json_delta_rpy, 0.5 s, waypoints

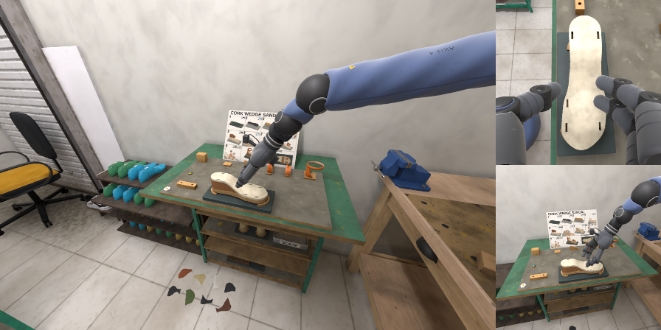R 651 -87 124, 27 46 -85, 86 -51 0, 46, tips 0 -35 177, 15 33 178, -15 34 178. Base. Head -9 30. Camera 145 -21 474, 86 -14 -50, -16 -99 0

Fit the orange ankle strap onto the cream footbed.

{"arm": {"position": {"x": 28.1, "y": -75.6, "z": 30.0}, "rotation": {"roll": -3.4, "pitch": -0.4, "yaw": -39.2}, "grip": 0.50, "thumb": {"thumb_x": 0.0, "thumb_y": -15.1, "thumb_z": -0.1}, "index": {"index_x": 0.0, "index_y": 15.5, "index_z": -0.3}, "middle": {"middle_x": 0.0, "middle_y": 14.5, "middle_z": 0.0}}, "base": {"forward": -0.3, "left": -0.2, "turn_left": 0.0}, "head": {"pan": 0.1, "tilt": 0.1}}
